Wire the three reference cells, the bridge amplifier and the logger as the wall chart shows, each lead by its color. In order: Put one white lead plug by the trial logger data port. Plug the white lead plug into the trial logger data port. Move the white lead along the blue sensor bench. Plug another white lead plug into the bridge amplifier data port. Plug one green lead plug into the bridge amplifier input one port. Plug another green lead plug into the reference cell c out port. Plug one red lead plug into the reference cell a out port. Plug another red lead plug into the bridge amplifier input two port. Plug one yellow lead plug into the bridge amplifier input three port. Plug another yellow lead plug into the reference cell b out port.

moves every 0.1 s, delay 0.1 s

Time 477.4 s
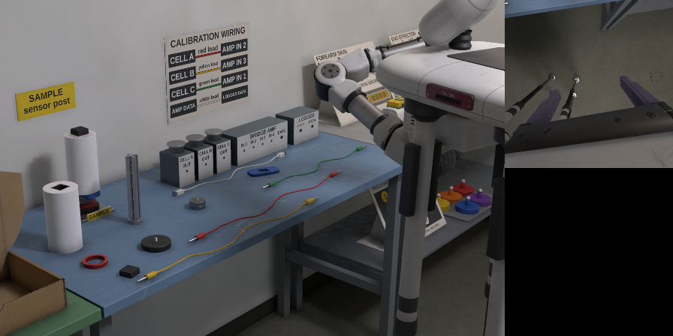C520 R638660805499599513560490579110e554627779

hold
B500499500
B501496502
B503492504
B505487506
B507483507
B508479509
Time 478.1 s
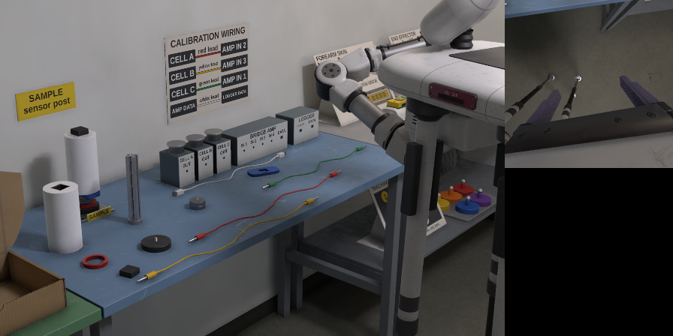C520 R638660808499599513559490580110e555627780

B509476510
B510472512
B512469513
B513466515
B514464516
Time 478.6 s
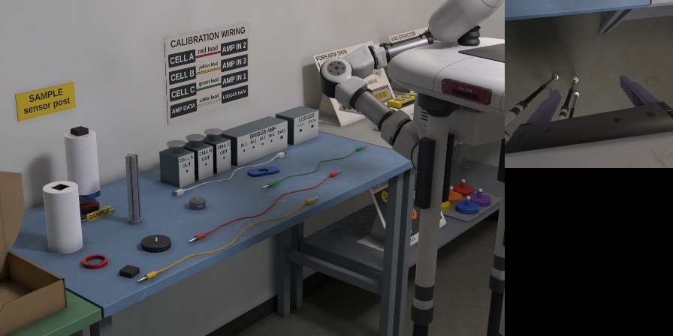C520 R642660819498599513556490582110e559627788

B515462517
B515460517
B516458518
B517457519
B517456519
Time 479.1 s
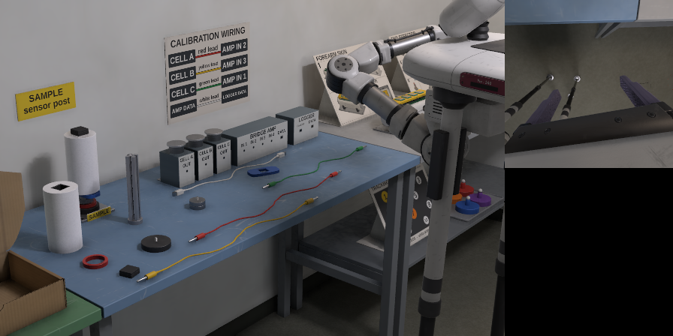C520 R645660837497599513551490586110e565627801

B517456519
B517456519
B517456519
B516457518
B516459518
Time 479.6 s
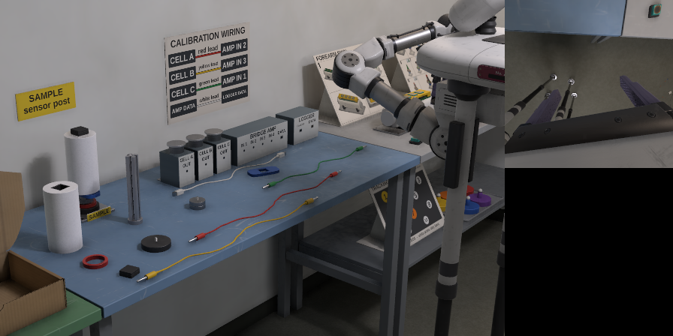C520 R648660857496599513544490589110e571627815

B515460517
B515462517
B514464516
B512467514
B511470513
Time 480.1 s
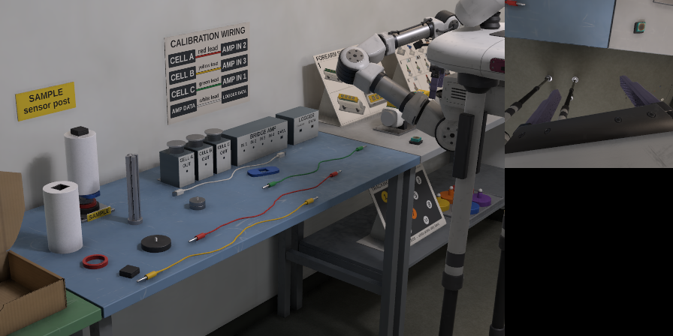C520 R650660876495599512538490592110e575627829

B510474512
B509477510
B507481508
B506485506
B504489505
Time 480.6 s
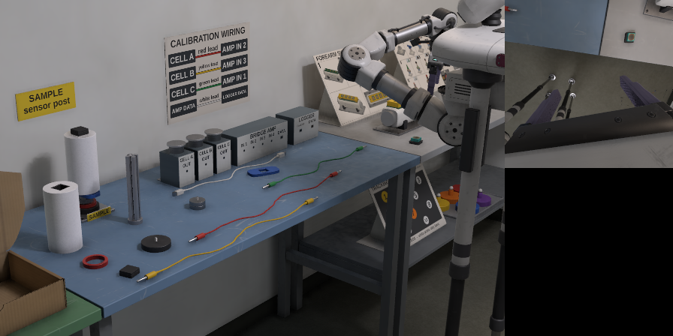C520 R650660888495599512535490593110e577627838

B503492503
hold
hold
hold
hold
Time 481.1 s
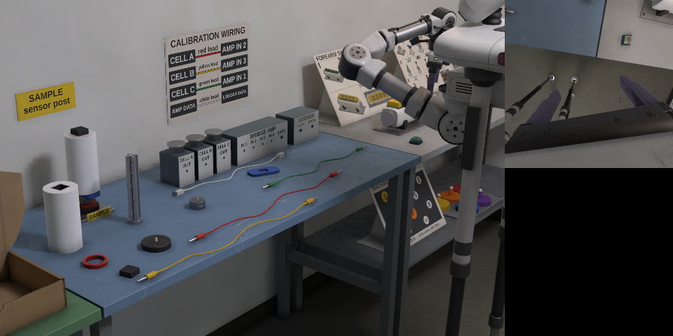C520 R650660891495599512534490594110e578627840

hold
R493503502501501503500
R484506504502501507495
R475509507503502511500
R469511509504503514491
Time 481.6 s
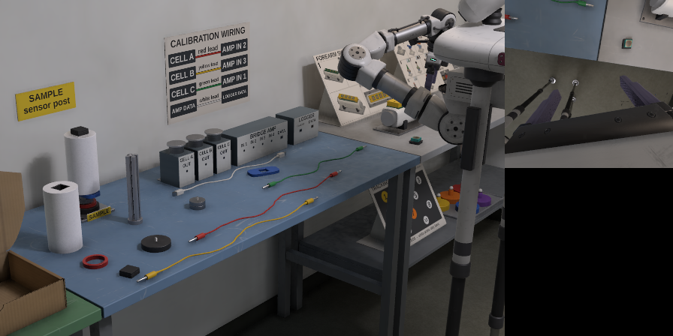C520 R647661891490599514535491593110e577627839

R464513510505503515500e496497487
R461513511506503517495e495496485
R460513512506503518500e495497485
R461513512506503518496e495498486
R461513512507503517500e495499485
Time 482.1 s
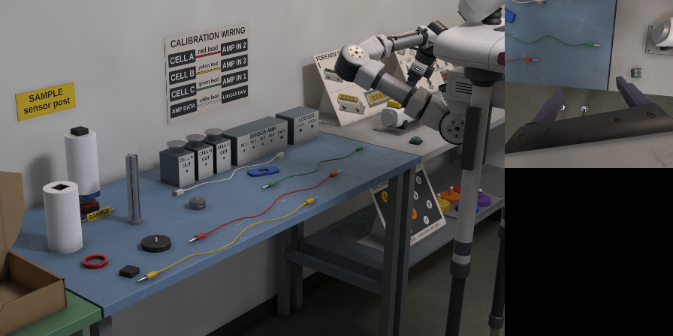C520 R627668897464590523542494590097e575626833

R461513512507503517495e495499485
R461513512507503517500e496499485
R461512512508503517496e496499485
R461511512508502517500e496499487
R461511512508503517496e496501489
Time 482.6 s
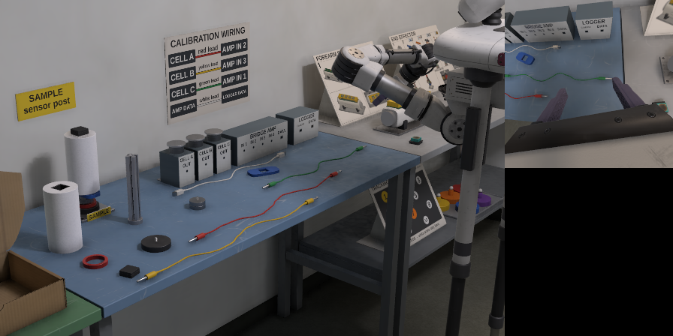C520 R606675903440571536549497587084e572626825

R461512512509503517500e491514490
R460513511509504516494e489519488
R458515511509506514500e488518479
R455515510509510513495e485526467
R454516507507513510500e485528454
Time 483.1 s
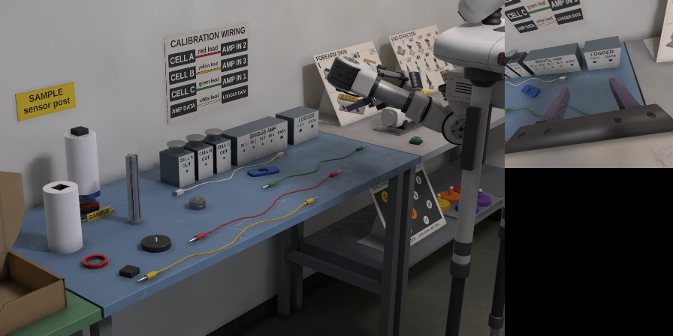C520 R584682910425544550555499583074e568632817

R455517505505516506496e491519445
R460516502502518502500
R465514499500519500497
R469513497498519498500
R472513496497519497496
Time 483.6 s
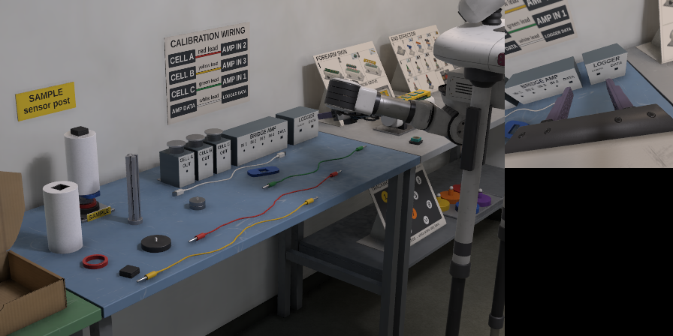C520 R562690912439533572577501564062e564641790

R474512496497519497500
R475512495496519497497
R475511495495519498500
R474511495495518498497
R474511494496518498500
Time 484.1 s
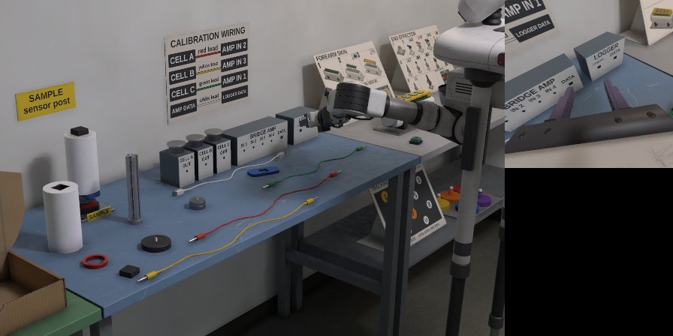C520 R550696909465540585593501538055e569638775

R475512494496518498497
R475512494495518499500
R476512494495518500496
R476512493495518500500
R477512493495518500500
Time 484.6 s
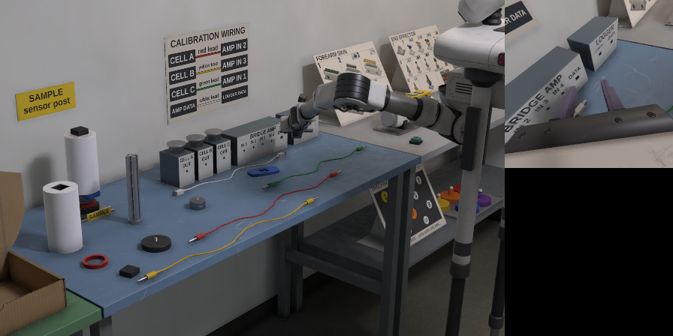C520 R534703906498549587600500502045e569634780

R479510494495516500500
R483509495496513500497
R488507496497509501500
R492505497498506501500
R496502499
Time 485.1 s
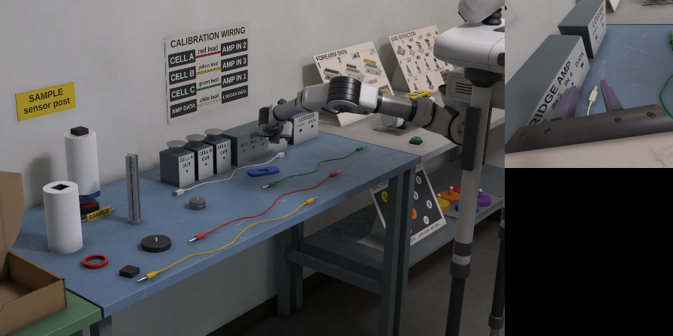C520 R525708902520555581597500476042e565640791

hold
hold
hold
R501510501500500500497
R503521501
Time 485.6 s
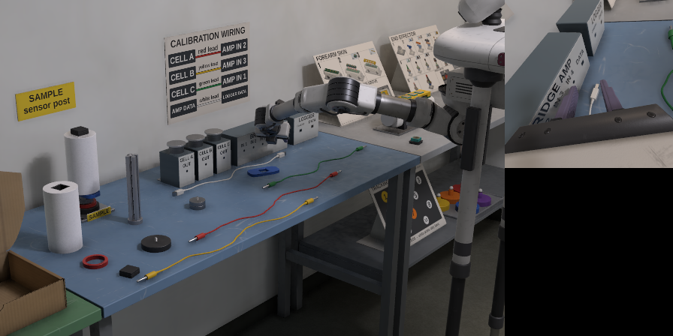C520 R523709902522556580596500473042e564640792

R504527502
R503527503500500500494e496515504
R502522503e497512505
R502516503
R502509502
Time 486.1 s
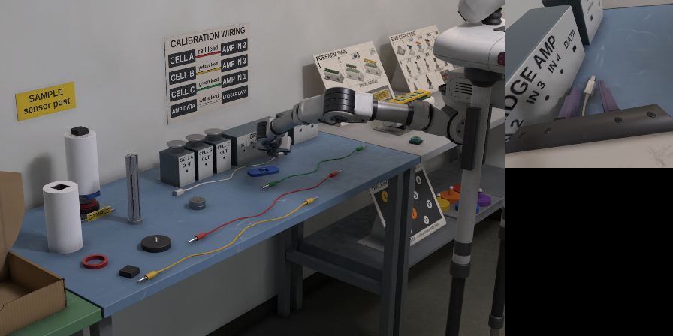C520 R525722903523556580596500473035e562648793

R500503501
hold
R500500500500500500465
hold
hold
hold
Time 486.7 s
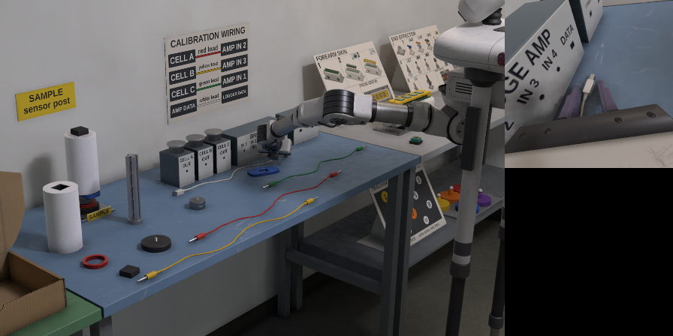C520 R525724904523556580596500473025e562650794

hold
hold
hold
hold
R504490500500497500500
R510480500500494500500
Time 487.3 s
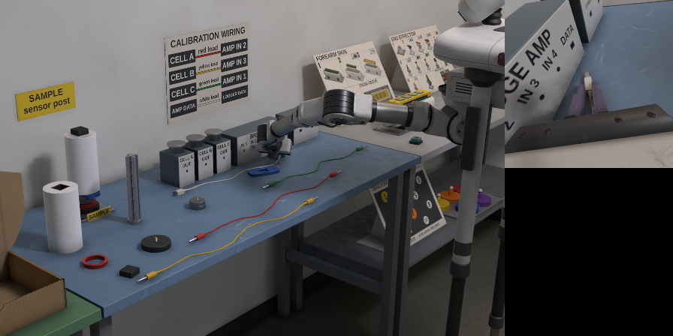C520 R525723904522556580596500473013e562650794

R518471502500491503500
R524470504501488506500
R528478508501488510500
R531487512500490513500
R532494514499491515500
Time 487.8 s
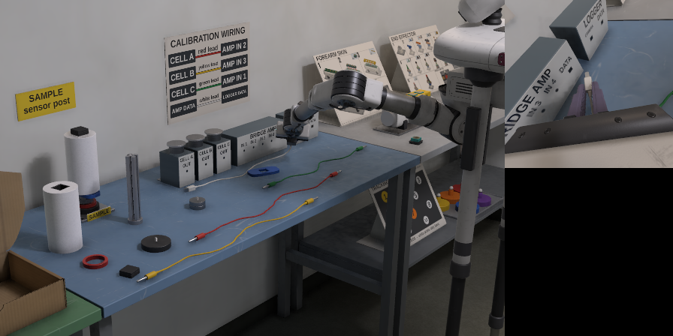C520 R537711906500556583599512492013e567634786

R531497513498492516500
R531497513497492517500e509475524
R531497513495491516500e509476531
R531497513494491515500e508481535
R531497513493491515500e505489536
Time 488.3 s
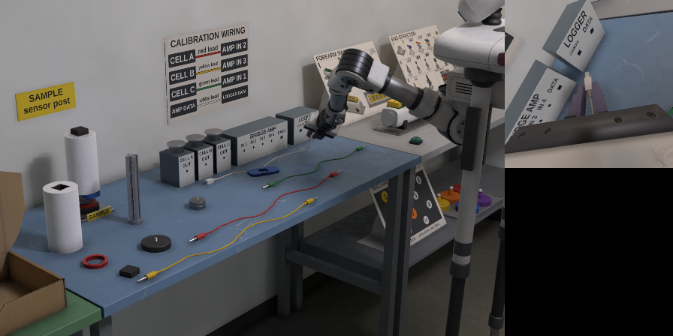C520 R554708914471557577592540505013e572621795

R531498513491491515500e503496539
R529499514490491514500e502502543
R524500518490491513500e502509548
R519501523489491513500e501517550
R513502525490492514500e500525550
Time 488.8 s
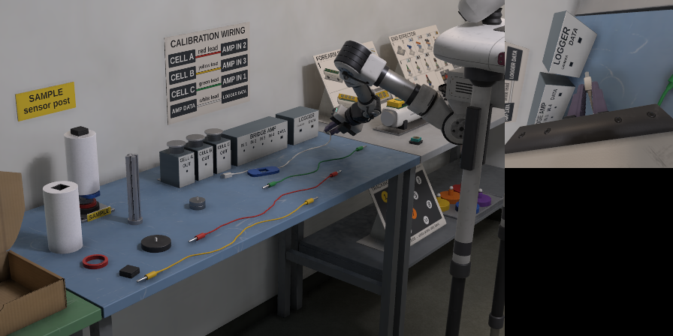C520 R568708922445557561577564510013e573620816

R508501524491492515500e500531547
R505500520493492516500e501534542
R504500516495492516500e502536537
R502498513496493517500e504535533
R502498511495493517500e510528534
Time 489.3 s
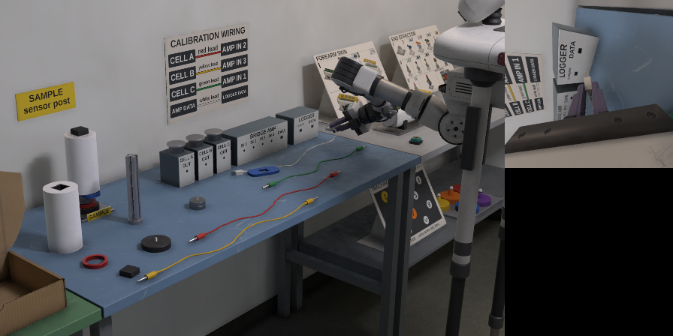C520 R572708934422546543554584509013e574636840

R502498510495493517500
R502498509495493516500
R501498509494492516500
R500499509493491515500
R499500510492491514500
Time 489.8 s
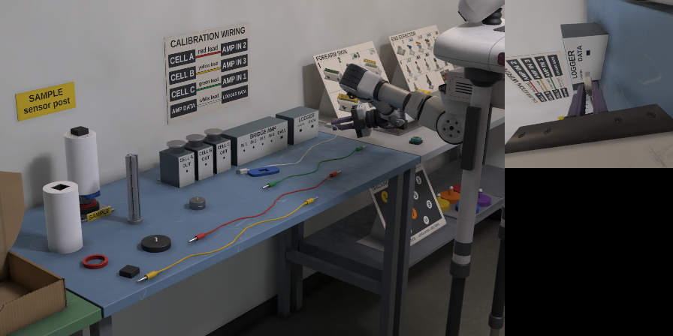C520 R573707939407523528525597505013e582646858

R497502511492492513500
R492505515494494511500
R487509517495495507500
R486509515
R489508511499500501500
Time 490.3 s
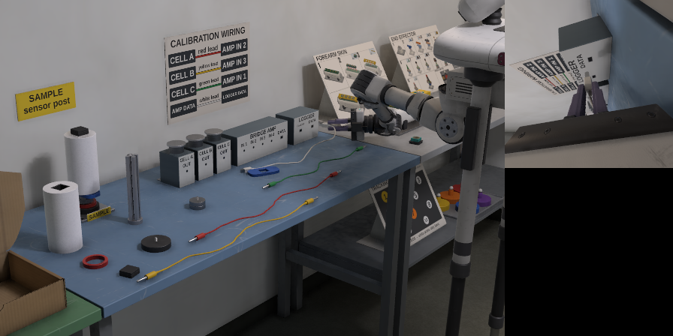C520 R568710946401507513506600495013e593654871

R494504506
R498502502
hold
hold
R496502502
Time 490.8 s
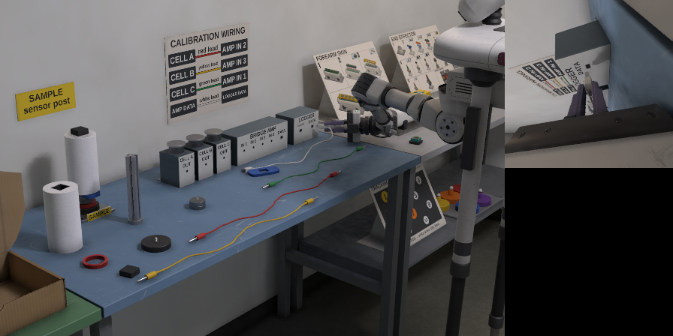C520 R566712948401506514506600495013e594656872

R492504505
R493503505
R496501503
R498500503
R497500503
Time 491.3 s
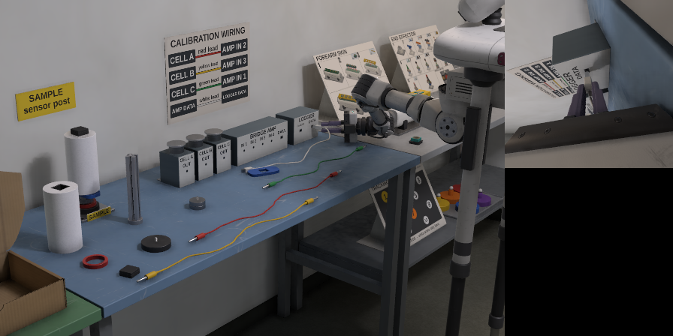C520 R563713950401507514506600495013e594658872

R497501503
R497501503
R497500503
R497500503
hold
